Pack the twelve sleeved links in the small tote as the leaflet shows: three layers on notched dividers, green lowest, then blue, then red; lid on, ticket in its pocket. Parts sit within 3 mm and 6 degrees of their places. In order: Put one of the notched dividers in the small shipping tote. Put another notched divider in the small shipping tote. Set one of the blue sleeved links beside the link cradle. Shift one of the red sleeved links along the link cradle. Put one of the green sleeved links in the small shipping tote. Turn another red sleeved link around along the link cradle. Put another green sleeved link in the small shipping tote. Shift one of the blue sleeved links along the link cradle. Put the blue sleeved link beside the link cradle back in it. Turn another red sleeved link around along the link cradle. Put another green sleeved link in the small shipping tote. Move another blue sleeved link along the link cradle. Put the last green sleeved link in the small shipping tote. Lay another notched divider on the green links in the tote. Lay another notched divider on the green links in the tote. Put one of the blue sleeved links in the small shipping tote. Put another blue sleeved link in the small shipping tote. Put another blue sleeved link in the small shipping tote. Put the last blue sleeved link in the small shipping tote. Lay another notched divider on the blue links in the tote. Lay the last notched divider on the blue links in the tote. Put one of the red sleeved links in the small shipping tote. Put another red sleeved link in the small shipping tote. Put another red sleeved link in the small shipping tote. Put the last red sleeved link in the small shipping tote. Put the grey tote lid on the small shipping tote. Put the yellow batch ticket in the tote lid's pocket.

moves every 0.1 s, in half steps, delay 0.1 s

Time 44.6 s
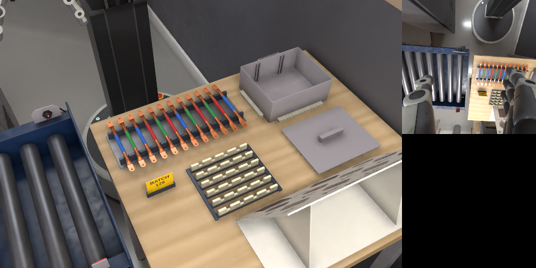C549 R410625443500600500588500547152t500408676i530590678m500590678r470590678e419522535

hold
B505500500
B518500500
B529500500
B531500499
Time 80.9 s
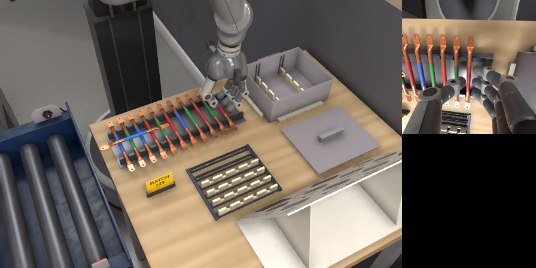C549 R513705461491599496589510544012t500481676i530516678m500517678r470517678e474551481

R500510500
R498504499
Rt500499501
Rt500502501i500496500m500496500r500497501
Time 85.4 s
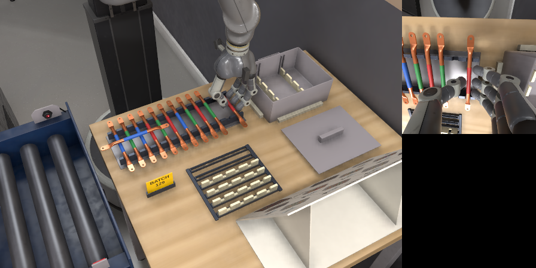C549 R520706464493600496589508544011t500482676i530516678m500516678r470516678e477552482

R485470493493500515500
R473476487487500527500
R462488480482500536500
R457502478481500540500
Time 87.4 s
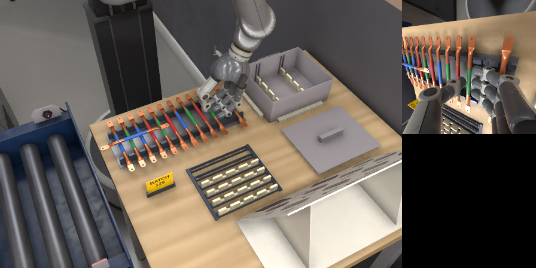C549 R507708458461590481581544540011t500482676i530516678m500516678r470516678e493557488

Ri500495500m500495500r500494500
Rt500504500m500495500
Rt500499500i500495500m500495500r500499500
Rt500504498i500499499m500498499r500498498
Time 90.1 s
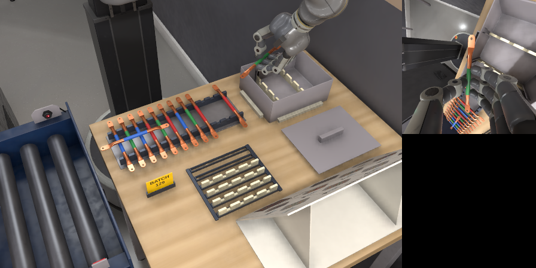C549 R547683484463586535561551440004t500485675i530512678m500512678r470512678e502562492

R543528528504542501500e505526483
R524528516503524499500
R509516505501512498500
hold
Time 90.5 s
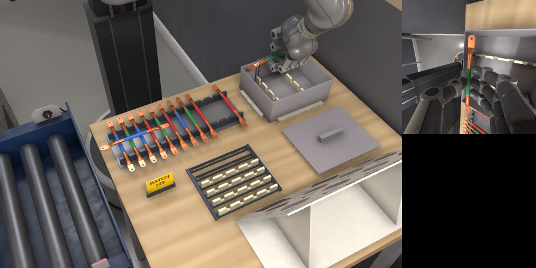C549 R557688491475585547540553425004t500485675i530512678m500512678r470512678e504567489

R500502500
hold
R500500500
hold
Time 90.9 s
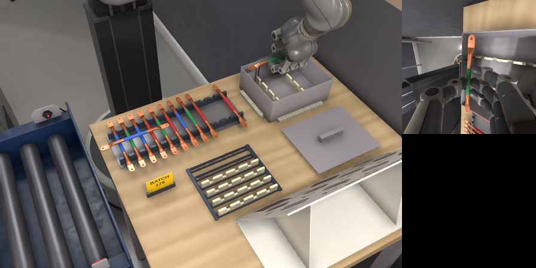C549 R558689491476585547538553424004t500485675i530512678m500512678r470512678e504568489

R500506500
R500520500
R499536502
R499552502
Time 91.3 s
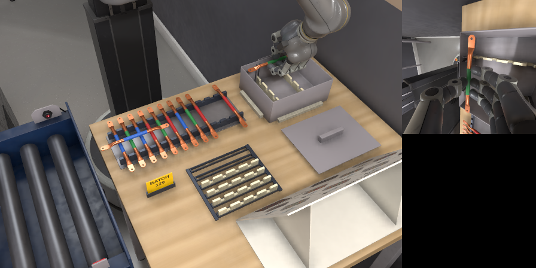C549 R558692491476585547538553424004t500485675i530512678m500512678r470512678e505569488

R499560504
R499560504
R497548501
R498530499
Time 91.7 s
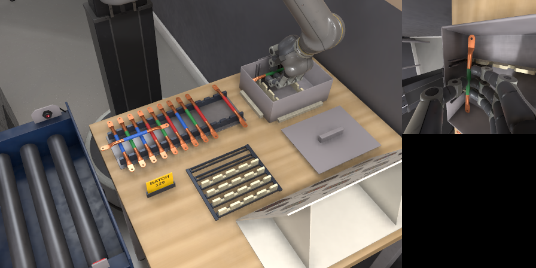C549 R558705492475584548538554425004t500485675i530512678m500512678r470512678e508577486

R499520497
R500516500
R500512500
hold
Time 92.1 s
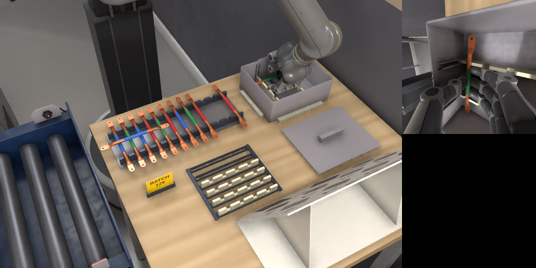C549 R558709492476585547538553424004t500485675i530512678m500512678r470512678e509581486

Rt500507497i500496498m500496498r500496498
Rt500501500i500499500m500499500r500499500
Rt500498500i500502500m500502500r500502500
Rt500497500i500503500m500503500r500503500
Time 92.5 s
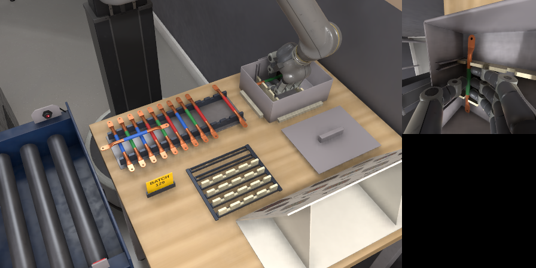C549 R558710492476585547538553424005t500484676i530512678m500512678r470512678e509581485

Ri500503500m500503500r500503500
hold
Rt500500499i500502500m500502500r500502500
Rt500501500m500502500r500502500
Ri500502500m500503500r500502500
Rr500502500
hold
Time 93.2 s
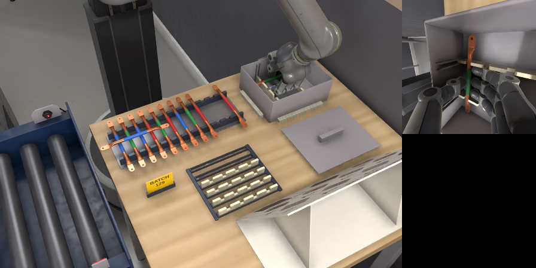C549 R557709492476585547538553424010t500482675i530515677m500515677r470515678e509581486

Ri500502501m500502501r500502501
Rr500502501
R501496498
R502490494m500502501
R505480491m500502500r500502500
R507466485t500499500m500501500r500501500
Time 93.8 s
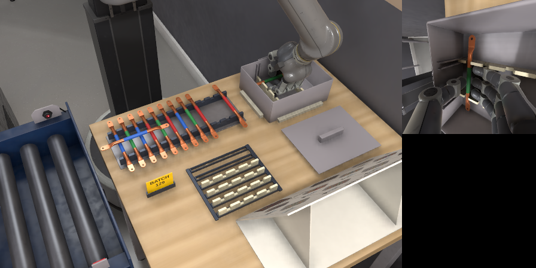C549 R558708491476585547538553424011t500482676i530517678m500517678r470517678e509580486

R508446475498502499500
R506424462496508499500
R494416454492518498500t500499500m500499500
R474420448489530494500
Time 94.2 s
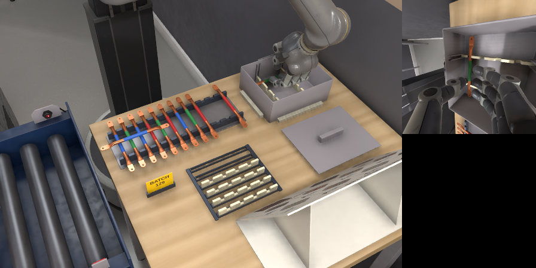C549 R559695484479586546535551421013t500482676i530517678m500518678r470518678e506574486

R452434445483542495500
R433452447477552495500
R423470453471558497500
R419486458470560501500
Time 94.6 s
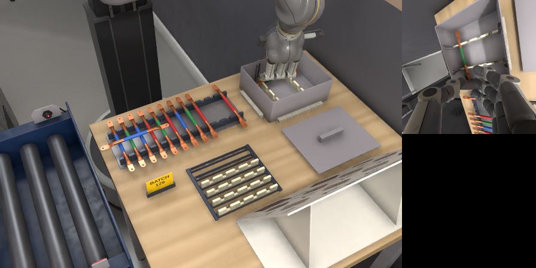C549 R548682472497593536507536407012t500481676i530517678m500517678r470518678e492554489

R416498461470560503500
R415508465470560507500
R415516469471560512500
R417522472472560514500
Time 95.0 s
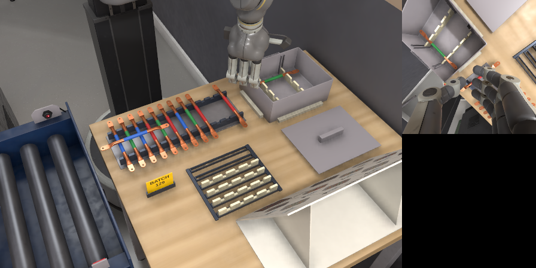C549 R529682463505599513461514409012t500481676i530517678m500517678r470518678e482540500

R414532473474560517500
R414542473476560522500
R420550475480556523500
R431558478483548522500
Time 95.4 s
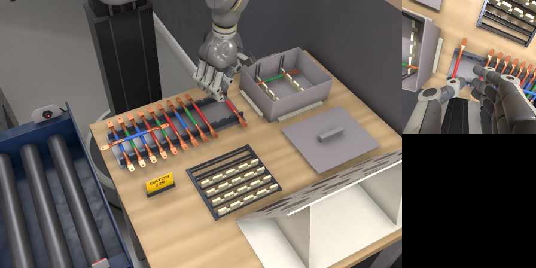C549 R510690457494600495424492436012t500481676i530517678m500517678r470518678e486538508

R448556484488536517500
R471544491494520511500
R489528496496508505500
R498512499
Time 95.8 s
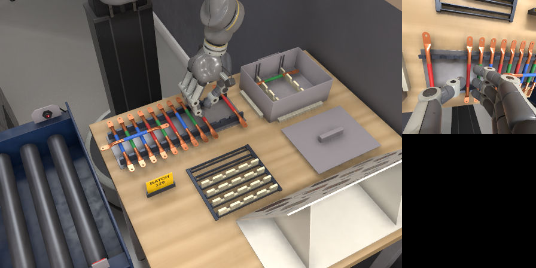C549 R500701454482598491412480456012t500481676i530517678m500517678r470518678e498546507

R500502500499498502500
R500500500
hold
R500504500
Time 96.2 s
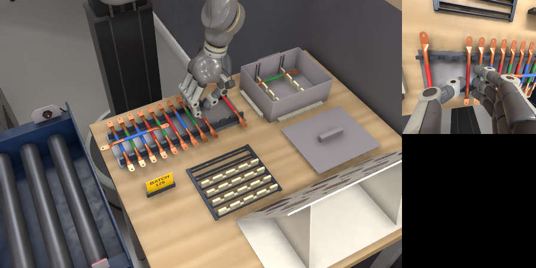C549 R500701454482598491413479456012t500481676i530517678m500517678r470518678e500548508

R498512499
R496518499
R496520499
R498518499
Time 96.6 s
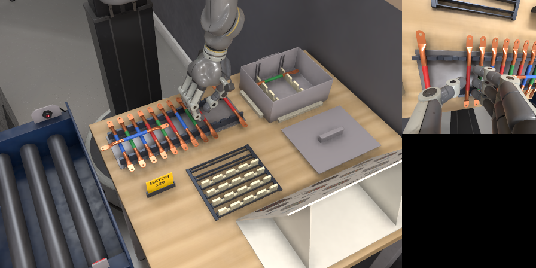C549 R500704454481598491413479456012t500481676i530517678m500517678r470518678e501549506

R498518499
R500512500
R500506500
hold
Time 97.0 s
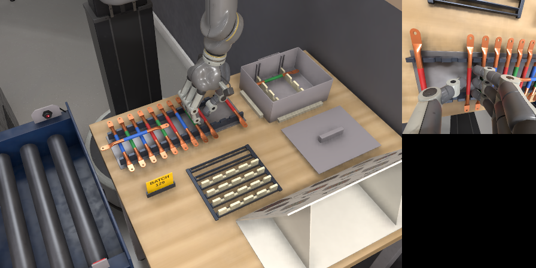C549 R499708454481598491413479456012t500481676i530517678m500517678r470517678e503552504

hold
Rt500504500i500494500m500495500r500495500
hold
Rt500504500m500495500r500495500
Rt500499501m500494500r500495500
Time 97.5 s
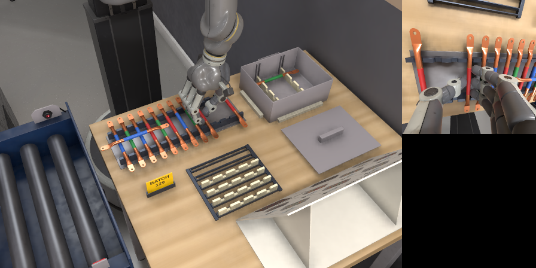C549 R499708454482598491413479456007t500483676i530513679m500513678r470514678e503552504

Rt500503499i500497499m500498499r500498499
Rt500509496i500495498m500496498r500496498
Rt500515493i500492496m500494496r500494497
Rt500516493i500492496m500493496r500493497
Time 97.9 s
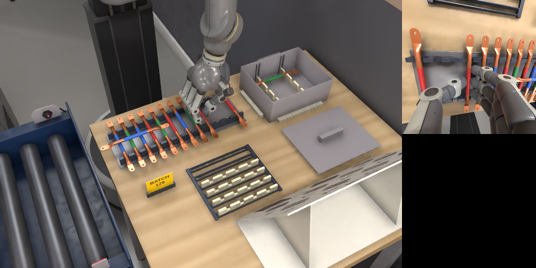C549 R499708454482598491413479456005t500484676i530512679m500512678r470512678e503552504

Ri500491497m500492497
hold
hold
R500490500t500514494r500492497
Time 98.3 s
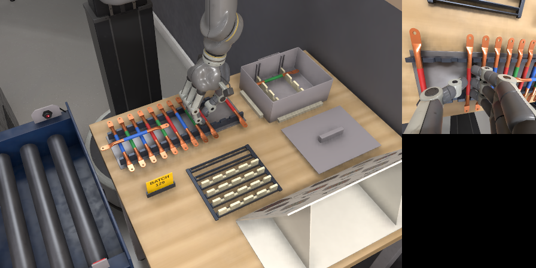C549 R499708454482598491413479456004t500485675i530512678m500512678r470512678e503552504

R500480500500498500500
R500472500500490500500
R502466501499480502500
R505466504499464502500
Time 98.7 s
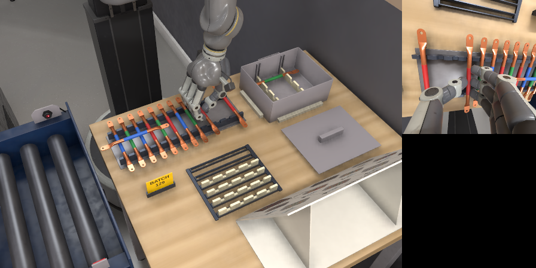C549 R499703454482598489415479451004t500485675i530512679m500512678r470512678e501549506

R508468507500448500500
R506474506499436502500
R507480504499430502500
R510484507500428500500
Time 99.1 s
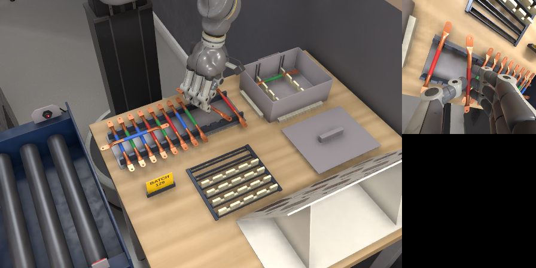C549 R501697455487598482443478421004t500485675i530512679m500512678r470512678e495543510

R510488507500428500500
R508490507500426500500
R509492505500426500500
R507494504498428499500
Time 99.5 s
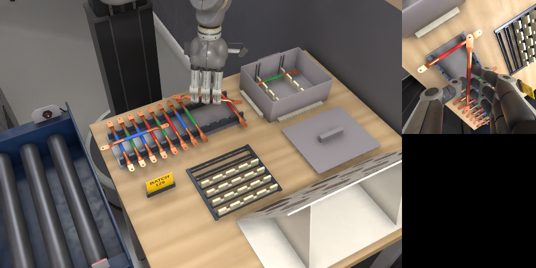C549 R504694456498597478495478403004t500485675i530512679m500512678r470512678e487538509

R507494504498430499500
R509496505501430498500
R509498505501430498500
R508500502501432498500
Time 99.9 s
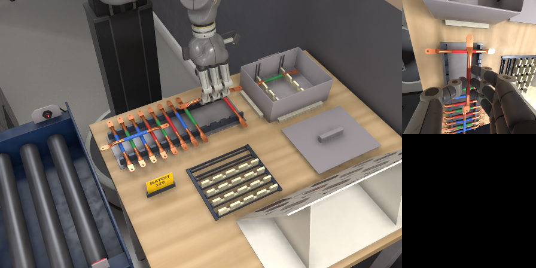C549 R506693457511597479547477415004t500485675i530512679m500512678r470512678e477535504

R507500504501434498500
R508502502501436498500e433512452
R508506502501434498500e436518450
R511508506501428498500e424526441
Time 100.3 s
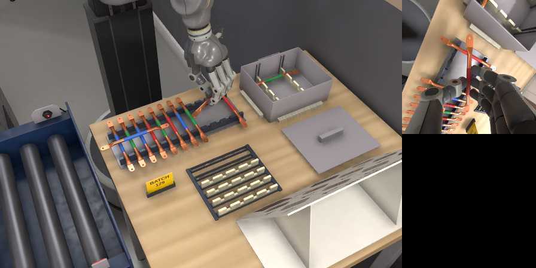C549 R508693458520597487582476448004t500485675i530512679m500512678r470512678e463536494

R510508503501428498500e415536436
R508512502501428498500e416546434
R510516503503428499500e424556434
R510520501503432499500e438560438
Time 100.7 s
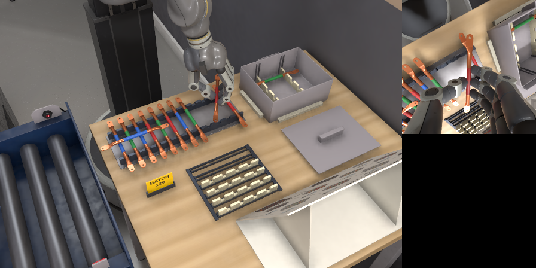C549 R510696459524597499597476500004t500485675i530512679m500512678r470512678e447543481

R510524501501438498500
R508528502501452498500
R506530502501470498500
R503524503501486498500
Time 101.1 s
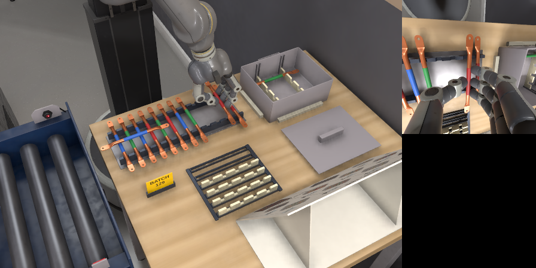C549 R512701460523597511588475540004t500485675i530512679m500512678r470512678e437556470

R500512500500496500500
hold
hold
R499508502
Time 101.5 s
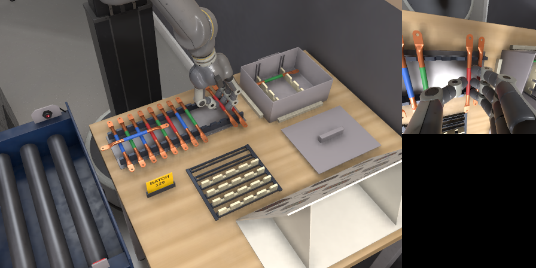C549 R512704460523597512587474543004t500485675i530512679m500512678r470512678e437559467

R499516502
R500518500
R500516500
R500510500
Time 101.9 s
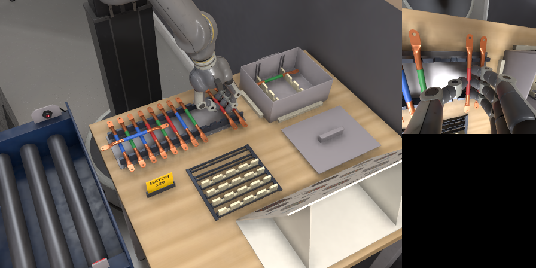C549 R512707460523597512587474543004t500485675i530512679m500512678r470512678e439561466

Rt500510496i500493497m500494498r500494498
Rt500503499i500498499m500498499r500498499
Rt500499500i500501500m500501500r500501500
Rt500498500i500502500m500502500r500502500
